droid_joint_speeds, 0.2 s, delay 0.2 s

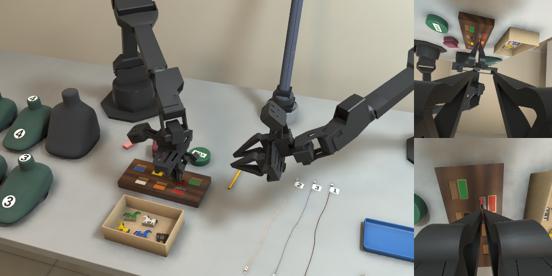R joints 39 22 94 0 63 132, 403 -193 830, 2 1 -100, 100 -4 2, 0. L joints 44 29 84 77 39 -92, 414 -42 942, 5 -90 -42, 100 8 -5, 30. Camera 1137 121 1583, -75 -24 -62, -30 95 -1

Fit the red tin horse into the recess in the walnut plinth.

[0.00, 0.09, -0.14, -0.02, 0.16, 0.03, 1.00, 0.00, 0.00, 0.00, 0.00, 0.00, 0.00, 0.55]
